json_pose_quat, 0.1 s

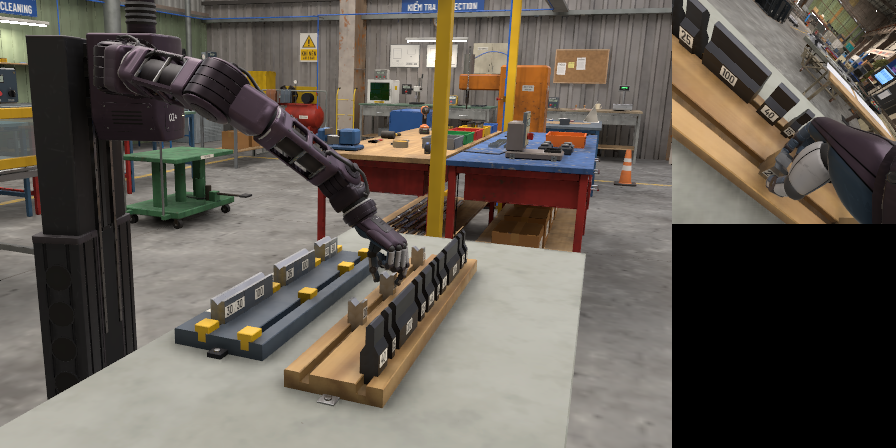R 607 -269 55, -1 0 -100, 96 -28 -1, 16, tips 13 19 104, 13 59 106, 5 36 62, -8 34 55, -18 32 50. Base. Camera 626 -1378 404, -10 97 -22, 99 11 2
{"arm": {"position": [0.607, -0.269, 0.055], "rotation": [0.004, -0.800, -0.600, 0.003], "gripper": 0.016, "thumb": [0.013, 0.019, 0.104], "index": [0.013, 0.059, 0.106], "middle": [0.005, 0.036, 0.062], "ring": [-0.008, 0.034, 0.055], "little": [-0.018, 0.032, 0.050]}, "base": [0.000, 0.000, 0.000]}

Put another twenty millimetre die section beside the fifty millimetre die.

{"arm": {"position": [0.607, -0.269, 0.052], "rotation": [0.003, -0.800, -0.600, 0.002], "gripper": 0.009, "thumb": [0.013, 0.024, 0.104], "index": [0.012, 0.054, 0.105], "little": [-0.018, 0.033, 0.050]}, "base": [0.000, 0.000, 0.001]}
